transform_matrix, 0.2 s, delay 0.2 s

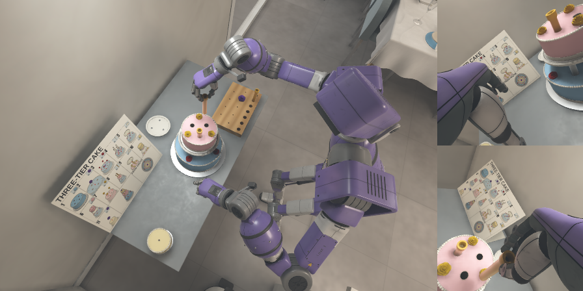R 567 -88 1128, -1 -1 -100, 90 44 -1, 15, tips 15 29 124, 25 59 126, 6 60 125, -10 43 56. L 476 221 974, 17 -6 -98, -92 35 -18, 70, tips 15 12 123, 15 -101 125, 6 -44 74, -10 -40 66. Base. Camera 455 477 1901, 2 -44 -90, -97 -22 8
right matrix: -0.437 0.899 -0.010 0.567 0.899 0.437 -0.006 -0.088 -0.001 -0.012 -1.000 1.128; gripper: 0.015; thumb: 0.015 0.029 0.124; index: 0.025 0.059 0.126; middle: 0.006 0.060 0.125; ring: -0.010 0.043 0.056
left matrix: -0.353 -0.921 0.165 0.476 -0.936 0.348 -0.058 0.221 -0.004 -0.175 -0.985 0.974; gripper: 0.070; thumb: 0.015 0.012 0.123; index: 0.015 -0.101 0.125; middle: 0.006 -0.044 0.074; ring: -0.010 -0.040 0.066
base: 0.000 0.000 0.000

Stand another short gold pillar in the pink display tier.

right matrix: -0.436 0.900 0.000 0.607 0.900 0.436 -0.001 -0.048 -0.001 0.000 -1.000 1.107; gripper: 0.000; thumb: 0.017 0.048 0.118; index: 0.022 0.049 0.122; middle: 0.006 0.050 0.121; ring: -0.010 0.042 0.056
left matrix: -0.353 -0.921 0.166 0.476 -0.936 0.348 -0.060 0.221 -0.003 -0.176 -0.984 0.974; index: 0.014 -0.105 0.123
